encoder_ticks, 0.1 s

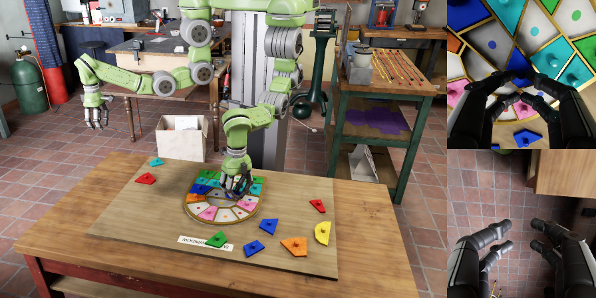R joints 36 -4 70 51 109 160 47, 440 -459 107, 0 0 -100, 90 44 0, 26, tips 18 -21 146, 18 21 147, -18 21 146, -18 -21 146. L joints 6 -30 85 52 50 -135 20, 455 237 41, 0 0 -100, -91 42 0, 11, tips 18 13 147, 18 -14 147, -18 -9 144, -18 6 144. Torso joints 749. Base. Camera 1224 714 716, -72 -49 -49, -56 83 -1
2457,1997,2849,2632,3289,3871,2586,26,18,-21,146,18,21,147,-18,21,146,-18,-21,146,2117,1702,3012,2643,2621,509,2271,11,18,13,147,18,-14,147,-18,-9,144,-18,6,144,749,0,0,2048

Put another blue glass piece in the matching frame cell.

2457,1997,2849,2633,3290,3871,2586,27,18,-22,146,18,22,147,-18,20,146,-18,-21,146,2117,1702,3012,2642,2621,509,2271,15,18,14,147,18,-15,147,-18,-10,144,-18,7,144,749,0,0,2048
